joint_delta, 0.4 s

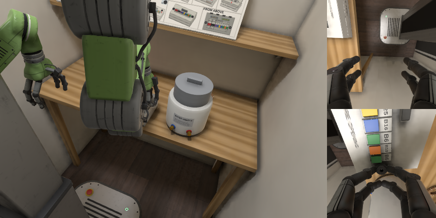R joints -20 -17 39 86 105 149 136, 407 -141 874, -1 -24 -97, 100 -5 1, 18, tips 18 -17 146, 18 18 146, -18 6 143, -18 -6 142. L joints -5 -63 42 137 115 154 120, 193 188 958, 0 0 -100, -100 -1 0, 99, tips 18 58 147, 18 -58 147, -18 -57 147, -18 58 146. Torso joints 771. Base. Camera -195 -376 1442, 70 20 -68, 35 -93 8

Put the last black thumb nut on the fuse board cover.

R504512500486478533541485t501510496i499486495m500496498r500504498 L501500502498499501498499i500500500m500500500r500500500 B500500500
